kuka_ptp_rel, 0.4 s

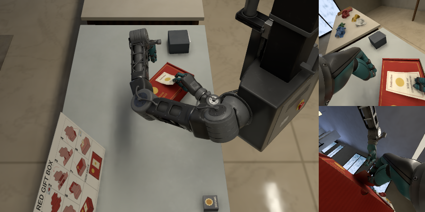R joints 7 23 -61 107 -83 -65 88, 482 -42 121, 88 -11 -47, 47 8 88, 0, tips 15 40 123, 23 51 126, 5 51 123, -10 43 56. L joints 65 12 -60 64 72 -70 -4, 621 -29 177, -24 -5 -97, -63 76 12, 0, tips 14 -39 124, 22 -48 125, 4 -49 125, -13 -51 122. Torso joints 366. Base. Camera -315 910 1416, 44 -46 -77, -72 -70 1

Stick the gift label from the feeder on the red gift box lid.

R: PTP_REL {A1 0.37, A2 1.52, A3 0.05, A4 0.65, A5 0.54, A6 1.80, A7 0.99}
